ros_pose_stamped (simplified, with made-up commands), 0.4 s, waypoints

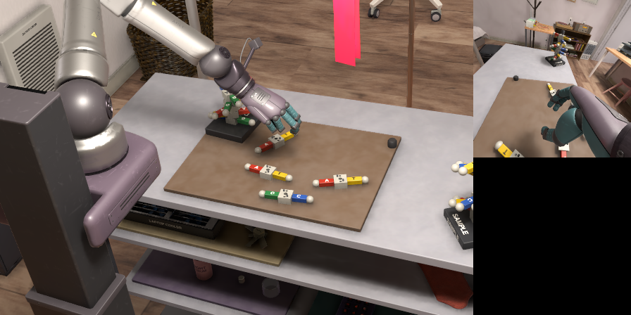R 510 -214 140, 37 -15 -92, -35 -94 1, 41, tips 15 19 124, 24 74 125, 6 75 125, -10 40 66, -21 39 59. Base. Camera -837 -837 1176, 69 40 -60, 42 -90 -12
pose: {position: {x: 0.5103, y: -0.2138, z: 0.1399}, orientation: {x: 0.964, y: -0.173, z: 0.198, w: 0.040}}
gripper: {position: 0.0408}
thumb: {thumb_x: 0.0152, thumb_y: 0.0187, thumb_z: 0.1241}
index: {index_x: 0.0241, index_y: 0.0744, index_z: 0.1251}
middle: {middle_x: 0.0059, middle_y: 0.0746, middle_z: 0.1254}
ring: {ring_x: -0.0095, ring_y: 0.0404, ring_z: 0.0656}
little: {little_x: -0.0214, little_y: 0.0393, little_z: 0.0593}
base: {forward: 0.0000, left: 0.0000, turn_left: 0.000}

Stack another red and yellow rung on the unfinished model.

pose: {position: {x: 0.4838, y: -0.3027, z: 0.1078}, orientation: {x: 0.888, y: -0.403, z: 0.201, w: 0.095}}
thumb: {thumb_x: 0.0153, thumb_y: 0.0188, thumb_z: 0.1241}
index: {index_x: 0.0241, index_y: 0.0742, index_z: 0.1251}
middle: {middle_x: 0.0059, middle_y: 0.0744, middle_z: 0.1254}
ring: {ring_x: -0.0095, ring_y: 0.0405, ring_z: 0.0651}
little: {little_x: -0.0213, little_y: 0.0393, little_z: 0.0590}
base: {forward: -0.0001, left: -0.0002, turn_left: 0.000}
